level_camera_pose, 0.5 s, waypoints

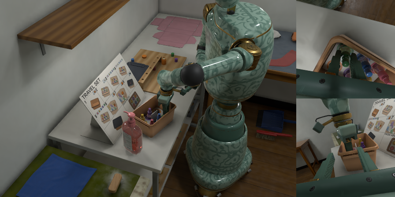R 154 985 1288, -60 0 -80, -80 1 60, 55. L 77 1051 1190, 1 100 -1, -38 -1 -93, 22. Base. Camera 1898, -1 63 78, 100 2 0
R539746572440500420420501560055 L519763548501600499462499407022 B500500500

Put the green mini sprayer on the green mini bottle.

R538746572440500420420501560055 L519765548501600500400501491013
